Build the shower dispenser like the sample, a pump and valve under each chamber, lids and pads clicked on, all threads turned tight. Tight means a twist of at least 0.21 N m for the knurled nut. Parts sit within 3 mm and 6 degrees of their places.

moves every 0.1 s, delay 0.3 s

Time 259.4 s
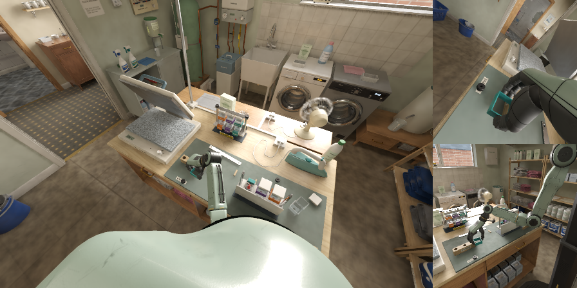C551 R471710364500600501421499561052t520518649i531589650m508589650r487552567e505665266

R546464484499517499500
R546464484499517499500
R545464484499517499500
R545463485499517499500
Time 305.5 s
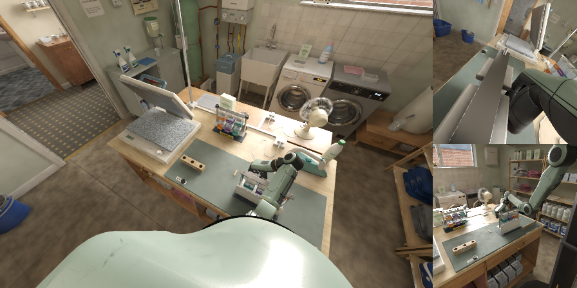C551 R554705349487598484422500563000t528553596i524558649m508552590r486549580e536658276

hold
hold
hold
R500504499
R500509499
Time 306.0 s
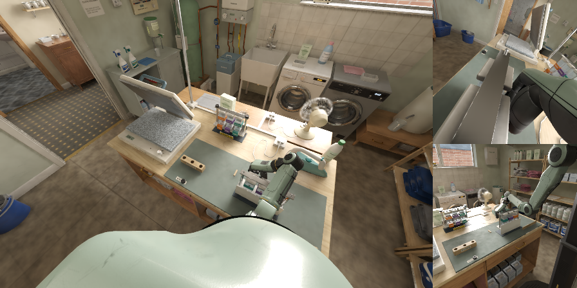C551 R554705349487598484422500563000t528553596i524558649m508552590r486549580e536658276

R500512499
R500513499
R501514499i499503501
R501518499499501500500i499503501
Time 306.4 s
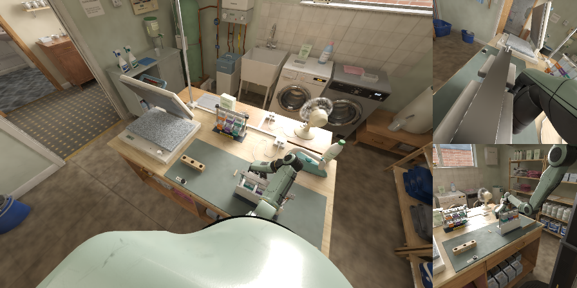C551 R554708349487598484422500563000t528553596i524557649m508552590r486549580e536658276

R502521498
R503524498i499504502
R503524497
R504525496498500500500i498507503
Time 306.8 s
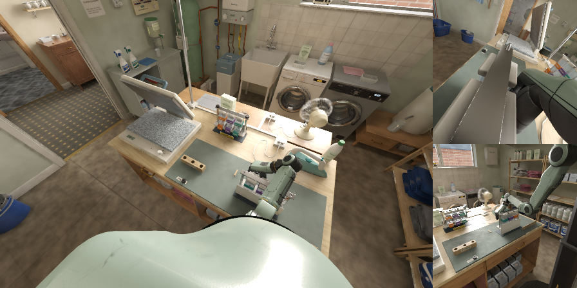C551 R555709351487598485422499563000t528553596i524553647m508552590r486549580e537658278

Ri498508503
Ri498510503
Ri498509503
hold
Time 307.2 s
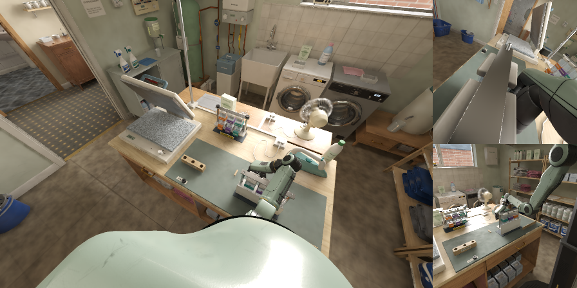C551 R555709352487598485422499563000t528552597i524551647m508552590r486549580e538658278

R503524498i498511503
R503518498i498508502
R503511498
R502503499i498509503
